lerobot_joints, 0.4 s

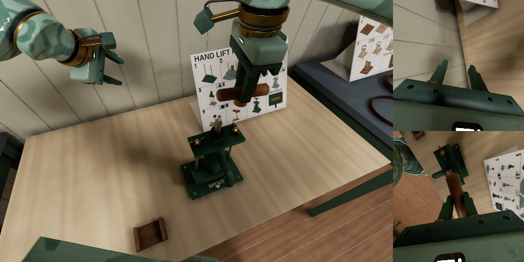R joints 109 17 -81 95 -124 127 -75, 449 -38 348, 0 -1 -100, 94 34 0, 25. L joints 107 71 -95 120 -132 70 -55, 542 300 300, 63 -14 -76, -77 -2 -63, 50. Torso joints 315. Base. Head 9 52. Camera 149 12 583, 61 10 -79, 16 -99 0
{"right_j1.pos": 108.6, "right_j2.pos": 17.5, "right_j3.pos": -81.0, "right_j4.pos": 95.2, "right_j5.pos": -124.0, "right_j6.pos": 127.2, "right_j7.pos": -75.5, "right_grip.pos": 23, "left_j1.pos": 106.7, "left_j2.pos": 70.7, "left_j3.pos": -95.2, "left_j4.pos": 119.6, "left_j5.pos": -131.6, "left_j6.pos": 70.2, "left_j7.pos": -55.3, "left_grip.pos": 45, "t1.pos": 314.7, "forward.pos": 0.0, "left.pos": 0.0, "turn_left.pos": 0.0, "pan.pos": 9.0, "tilt.pos": 52.0}

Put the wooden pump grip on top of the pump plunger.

{"right_j1.pos": 108.1, "right_j2.pos": 11.6, "right_j3.pos": -79.4, "right_j4.pos": 96.8, "right_j5.pos": -123.4, "right_j6.pos": 127.0, "right_j7.pos": -74.0, "right_grip.pos": 0, "left_j1.pos": 106.6, "left_j2.pos": 70.6, "left_j3.pos": -95.2, "left_j4.pos": 119.5, "left_j5.pos": -131.6, "left_j6.pos": 70.2, "left_j7.pos": -55.2, "left_grip.pos": 45, "t1.pos": 314.9, "forward.pos": 0.0, "left.pos": 0.2, "turn_left.pos": 0.0, "pan.pos": 9.0, "tilt.pos": 52.0}
